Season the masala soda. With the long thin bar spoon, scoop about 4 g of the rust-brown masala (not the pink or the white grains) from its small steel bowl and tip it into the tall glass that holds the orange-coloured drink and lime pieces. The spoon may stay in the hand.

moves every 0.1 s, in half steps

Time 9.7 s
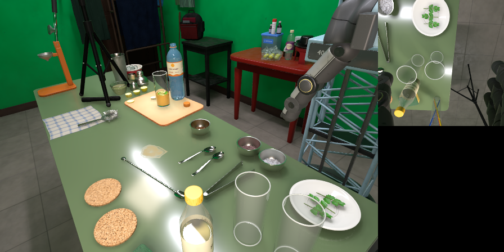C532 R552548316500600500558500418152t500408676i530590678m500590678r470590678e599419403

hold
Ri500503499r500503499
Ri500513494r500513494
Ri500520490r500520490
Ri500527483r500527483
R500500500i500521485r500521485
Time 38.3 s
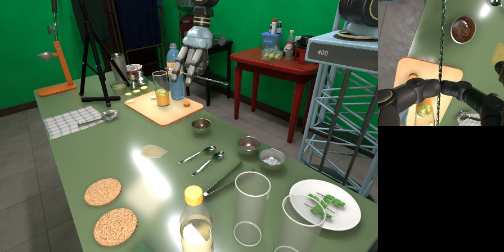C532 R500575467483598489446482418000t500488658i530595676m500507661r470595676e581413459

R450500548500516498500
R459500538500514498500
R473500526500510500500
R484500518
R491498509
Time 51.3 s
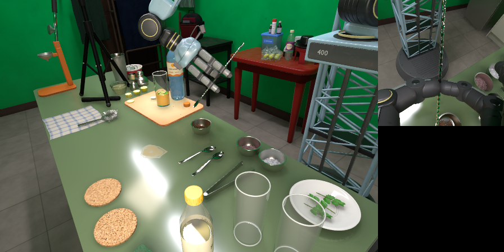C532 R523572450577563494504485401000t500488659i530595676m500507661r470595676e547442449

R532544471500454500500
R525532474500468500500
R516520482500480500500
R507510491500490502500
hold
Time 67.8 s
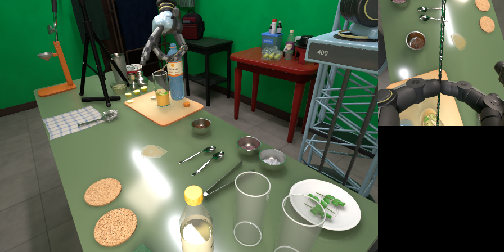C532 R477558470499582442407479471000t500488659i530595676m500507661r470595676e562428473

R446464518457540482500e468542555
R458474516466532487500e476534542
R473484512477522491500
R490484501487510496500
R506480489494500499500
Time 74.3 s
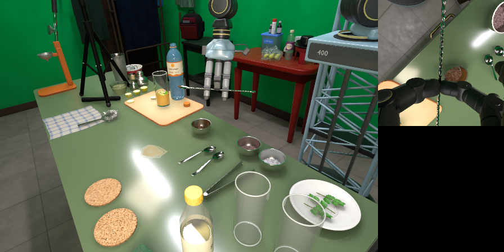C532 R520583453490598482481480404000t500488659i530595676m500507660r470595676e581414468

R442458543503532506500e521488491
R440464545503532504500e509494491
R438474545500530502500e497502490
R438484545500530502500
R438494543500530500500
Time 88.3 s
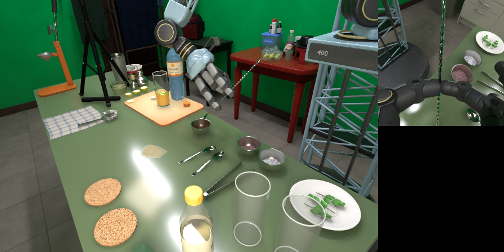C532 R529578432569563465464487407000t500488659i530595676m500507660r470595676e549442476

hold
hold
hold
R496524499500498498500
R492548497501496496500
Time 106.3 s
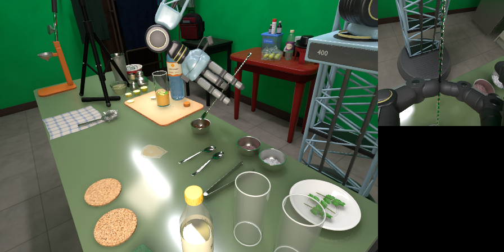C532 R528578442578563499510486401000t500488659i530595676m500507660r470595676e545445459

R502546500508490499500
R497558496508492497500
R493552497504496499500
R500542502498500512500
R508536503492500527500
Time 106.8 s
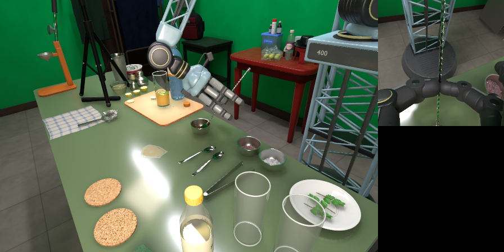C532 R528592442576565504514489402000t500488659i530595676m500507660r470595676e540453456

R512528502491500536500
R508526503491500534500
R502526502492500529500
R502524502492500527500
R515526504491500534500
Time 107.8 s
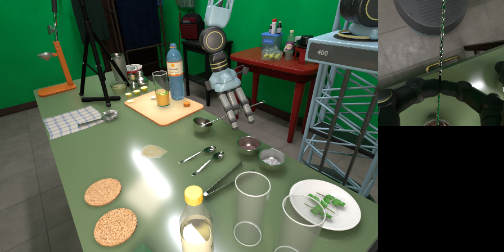C532 R535607444522597490523485404000t500488659i530595676m500507660r470595676e556432466

R504508501495500519500
R496496499
R490492497500500498500
R492492497
R496492499500500500500
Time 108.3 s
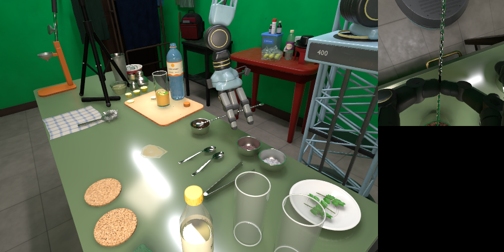C532 R533607444518598488524484404000t500488659i530595676m500507660r470595676e558431468

R502492500499500504500
R506494501499500506500
R506496501499500506500
R506494501497500507500
R508490503497500508500
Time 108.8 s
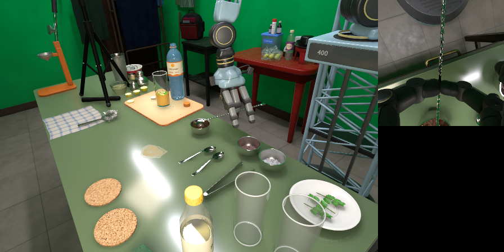C532 R535605444512598487525484404000t500488659i530595676m500507660r470595676e561428470

R507482509497504510500
R503476508497506510500
R494466511497510510500
R482456517497516510500
R469450523497524508500
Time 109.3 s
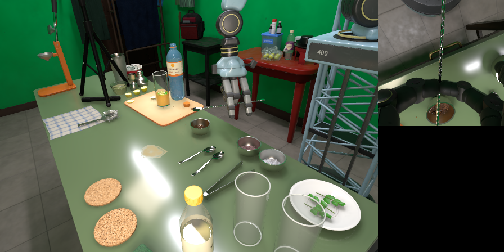C532 R533597447502599484517484403000t500488659i530595676m500507660r470595676e570422474

R461446526499528506500
R456448531501532506500
R452448533501534506500
R451450535499536506500
R449452538499536506500
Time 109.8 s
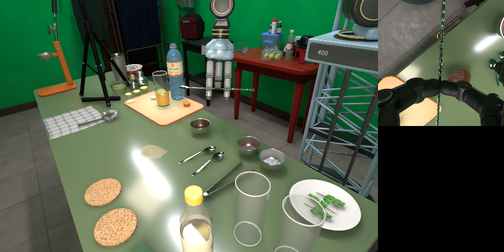C532 R520583456492599485488484402000t500488659i530595676m500507660r470595676e581414475

R447458538501536506500e521484481
R445466536501536506500
R439474537501536504500
R437482539500536500500
R435492540500534498500
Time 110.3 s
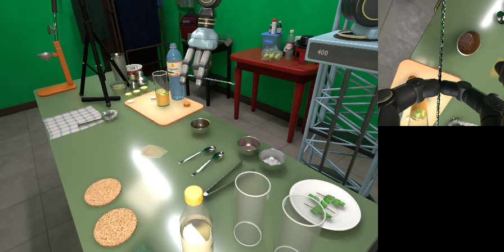C532 R505576466485598489457484411000t500488659i530595676m500507660r470595676e583413471

R437498537500532498500
R444500534500528498500
R454500529500524500500
R468500519500516500500
R480500513500510500500
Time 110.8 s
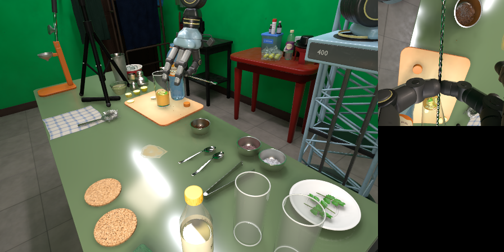C532 R493576473485598491440484422000t500488659i530595676m500507660r470595676e575417470

R489498508
hold
hold
hold
hold
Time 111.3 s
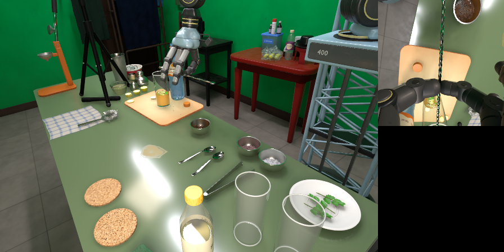C532 R492576474485598492439484423000t500488659i530595676m500507660r470595676e575417470

R500500498500502500500
R495492495495506495500
R491482491488510488500
R480466487476518477500
R469456484467526468500
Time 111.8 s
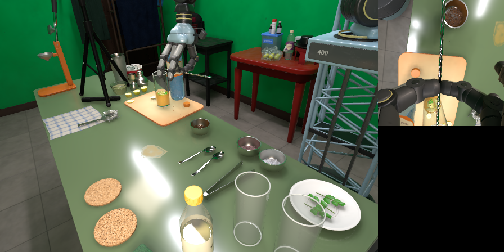C532 R490571472494598482429483431000t500488659i530595676m500507660r470595676e573419471

R458448486458530464500
R450446491454534464500
R445448498453538468500
R442452504454542474500
R443458510454544478500
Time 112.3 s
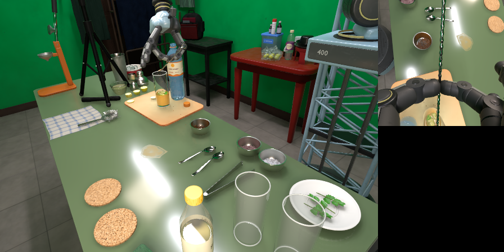C532 R477558470507584446407485465000t500488659i530595676m500507660r470595676e563429484

R446464518455542480500
R458474518465532485500
R473482512477522491500
R492482497487510496500
R506480487494502499500
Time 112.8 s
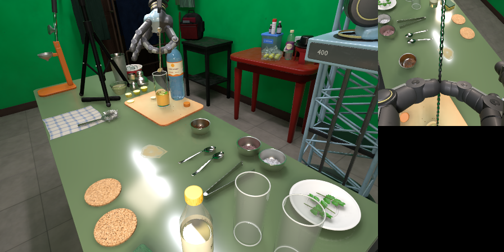C532 R469551472502569428401490488000t500488659i530595676m500507660r470595676e559437495

R527478466498492500500
R552480444498482500500
R582494423498472500500
R601514415498464498500
R609536413497456496500
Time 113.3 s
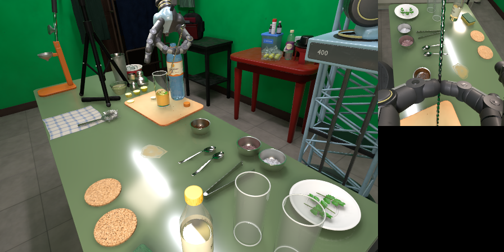C532 R488551455517568428406489467000t500488659i530595676m500507660r470595676e564430490

R608552420497450496500e483506466
R604566426495448497500e469520466
R601574431495446495500e461528467
R594574436497448494500
R584570439497450496500
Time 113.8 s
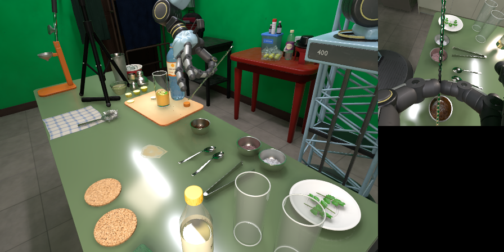C532 R514568437549564441430490430000t500488659i530595676m500507660r470595676e557435482

R574562441500460498500
R561552447500470500500
R543534461500482500500
R527522476500490500500
R513510490
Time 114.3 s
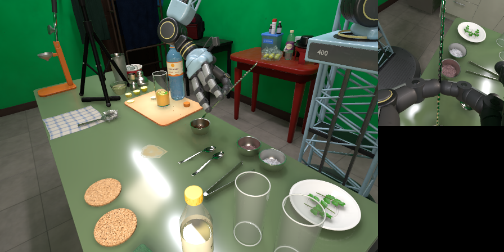C532 R527578426561563452445489417000t500488659i530595676m500507660r470595676e550440475

hold
hold
hold
hold
hold
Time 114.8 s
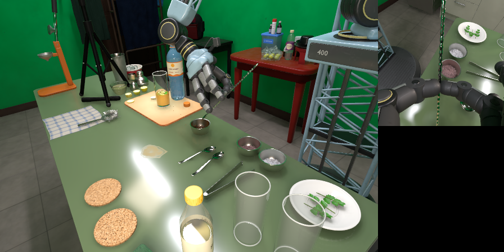C532 R527578426561563452445490417000t500488659i530595676m500507660r470595676e550440474

hold
R498524500498502498500
R496546501496506499500
R492558503495504497500
R492552503498502500500
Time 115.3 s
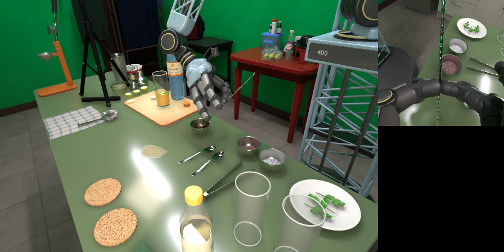C532 R525587427561561449443488419000t500488659i530595676m500507660r470595676e546446477

R502546498506500511500
R509536495512500527500
R512528496515500532500
R508526499514500530500
R504528499514500526500
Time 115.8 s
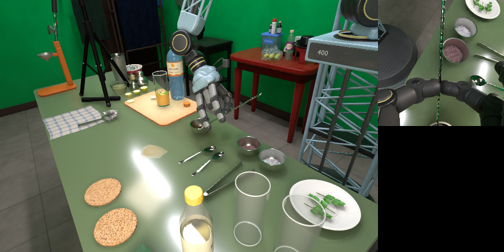C532 R527596426546577456446485417000t500488659i530595676m500507660r470595676e548442473

R504526497514500526500
R515526492515500532500
R523528489518500538500
R529530488520500542500
R527530488520500540500
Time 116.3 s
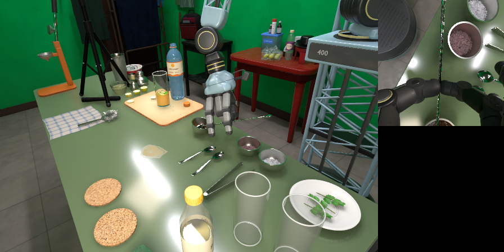C532 R531605424519593469451482415000t500488659i530595676m500507660r470595676e555434467

R521526491517500536500
R515520494514500530500
R504508497509500519500
R496498501503500506500
R491494505500500498500
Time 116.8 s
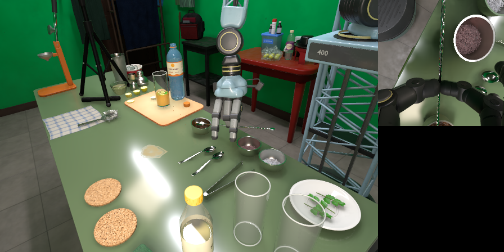C532 R532608423503597477454481413000t500488659i530595676m500507660r470595676e558430461

R492492503499500496500
R496492501500500500500
R502492500503500504500
R504494499
R506494497503500504500
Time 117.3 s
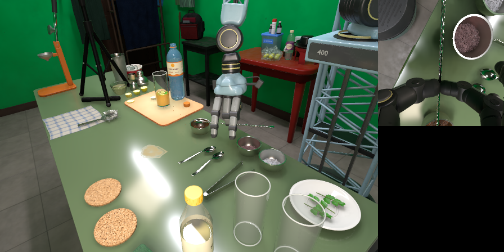C532 R532606423502597478454481413000t500488659i530595676m500507660r470595676e560429460

R506494497503500506500
R508492497503500508500
R508484499503500510500
R503476504506502511500
R490466516505502509500
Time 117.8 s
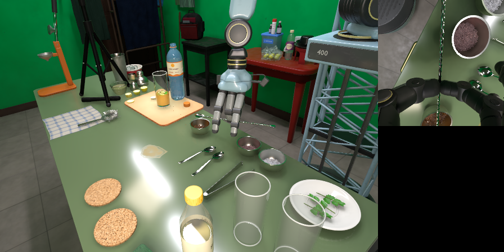C532 R532602424494598481455481413000t500488659i530595676m500507660r470595676e565424457

R479460525505504507500
R462452542503506508500
R453448553503506506500
R448448560503506506500
R447448564505508505500
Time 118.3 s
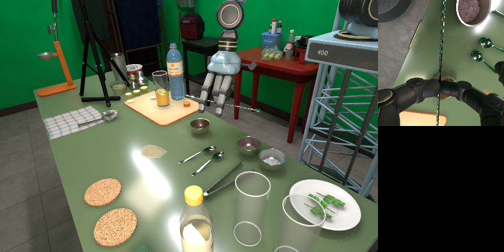C532 R522589436488598485452480414000t500488659i530595676m500507660r470595676e576416459

R445448567505508505500
R447450568505508505500e529482502
R445458569503510506500e521488503
R445464567503510506500e511494508
R443472569503510504500
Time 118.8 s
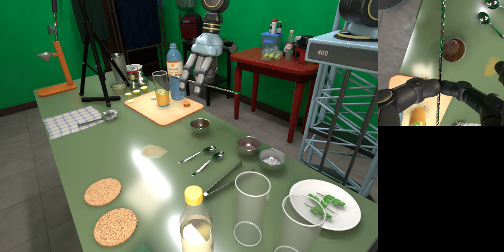C532 R507578454482598489446480418000t500488659i530595676m500507660r470595676e582412461

R443480569502508502500
R445492569500508500500
R449496564500508498500
R457500555500508498500
R464500544500506498500
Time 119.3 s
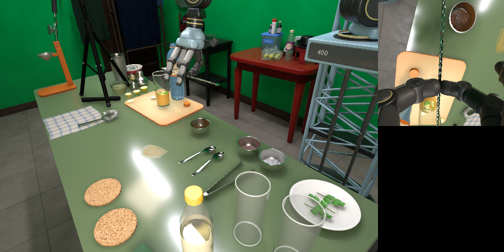C532 R495576470483598489440481422000t500488659i530595676m500507660r470595676e577416467

R476500530500504500500
R485500520
R493500509
hold
hold
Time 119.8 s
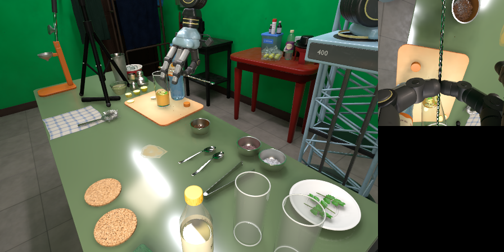C532 R492576474483598490439481423000t500488659i530595676m500507660r470595676e575417469

hold
hold
hold
R495490495493506495500
R490480489486512488500
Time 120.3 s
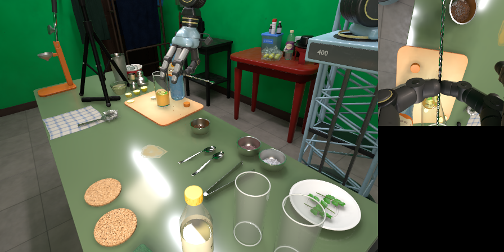C532 R491575473484598487437480425000t500488659i530595676m500507660r470595676e575417469

R480466485476520477500
R469456484467526468500
R458448486458530464500
R452448491454534464500
R447450500453540468500
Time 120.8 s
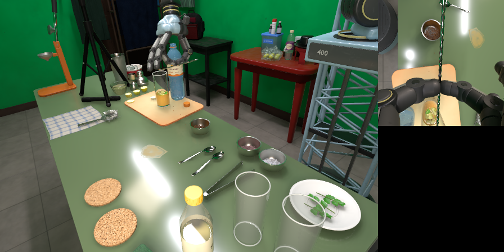C532 R483563469504591458415481451000t500488659i530595676m500507660r470595676e567424476

R444454506454542472500
R443458512454542478500
R446464516457542482500
R460474518466534487500
R474482514477522491500
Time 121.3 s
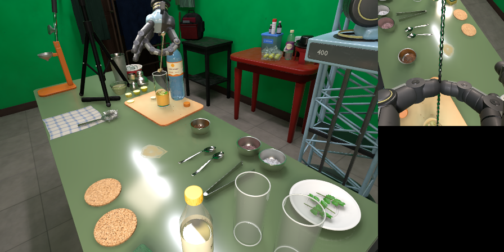C532 R470553472499571430402486488000t500488659i530595676m500507660r470595676e560434490

R488484502487510496500
R502482488494500499500
R528478470498490500500e510484482
R552480452498480500500
R579490434498466498500
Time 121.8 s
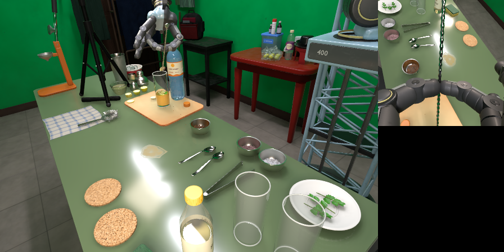C532 R476549465505568427403486481000t500488659i530595676m500507660r470595676e561433489

R601506427498454498500
R607524432498444498500
R606538438497438496500
R596550450497436494500
R589558457499436494500
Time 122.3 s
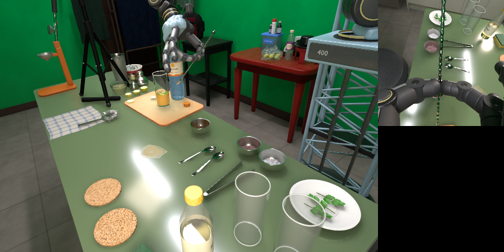C532 R503557449541566437424487437000t500488659i530595676m500507660r470595676e560432483

R583562462499434496500
R578562464499434496500
R570560466497436496500
R562558467499442496500
R555552464500454498500
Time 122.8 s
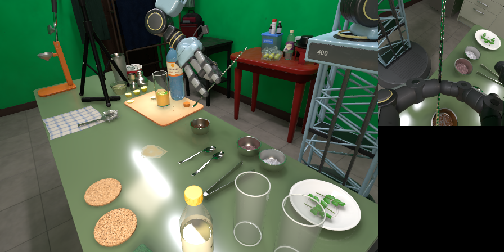C532 R522572441570563467467487406000t500488659i530595676m500507660r470595676e550440473

R547544463502466500500
R532532471500478500500
R521520481500486500500
R509508493
hold
